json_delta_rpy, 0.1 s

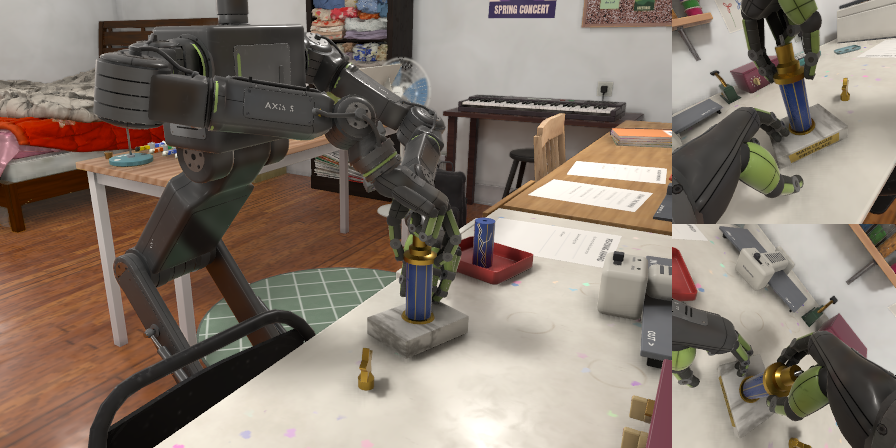R 563 -175 887, 1 -2 -100, 93 37 0, 43, tips 15 16 124, 23 74 125, 6 73 126, -10 43 56, -22 42 50. L 526 -111 790, 5 -48 -87, -89 38 -26, 58, tips 15 -10 125, 24 -83 125, 7 -83 125, -10 -40 66, -21 -40 59. Base. Camera 944 -902 1211, -56 76 -32, 81 59 -2

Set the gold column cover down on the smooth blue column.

{"right": {"thumb": {"thumb_x": -0.5, "thumb_y": -7.0, "thumb_z": 0.5}, "index": {"index_x": 0.1, "index_y": 3.7, "index_z": 0.1}, "middle": {"middle_x": 0.0, "middle_y": 3.7, "middle_z": 0.2}}}
